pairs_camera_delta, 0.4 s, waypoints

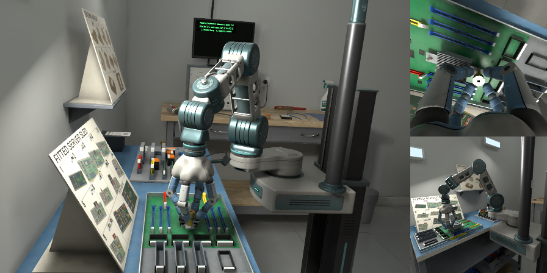R -38 200 995, -6 97 23, -34 19 -92, 34, tips 0 -27 158, 27 0 157, 0 27 157, -26 0 157. Base. Camera 486, 7 -97 -22

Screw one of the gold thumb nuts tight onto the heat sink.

position x=+0 y=+0 z=+0 rotation rx=+3.0 ry=-50.5 rz=-11.8 grip=+1 thumb thumb_x=+0 thumb_y=+0 thumb_z=+0 index index_x=+0 index_y=+0 index_z=+0 middle middle_x=+0 middle_y=+0 middle_z=-1 ring ring_x=+0 ring_y=+0 ring_z=+0 | base forward=+0 left=+0 turn_left=+0.0
